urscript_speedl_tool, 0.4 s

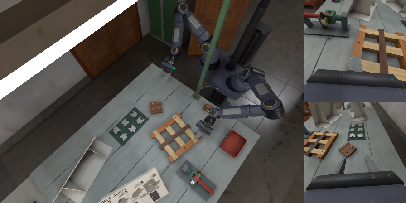R -9 1071 756, -50 57 -65, -79 0 61, 60. L 219 1178 299, -54 63 -56, -72 0 69, 0. Base. Camera 1251, -7 89 45, 100 8 0

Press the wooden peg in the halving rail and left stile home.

speedl(in_tool([0.000, 0.000, 0.000, 0.00, 0.00, 0.00]), a=5) # right
rq_move(116) # right
speedl(in_tool([-0.031, -0.001, 0.025, 0.00, 0.00, 0.00]), a=5) # left
rq_move(255) # left
set_base([0.000, 0.000, 0.000])
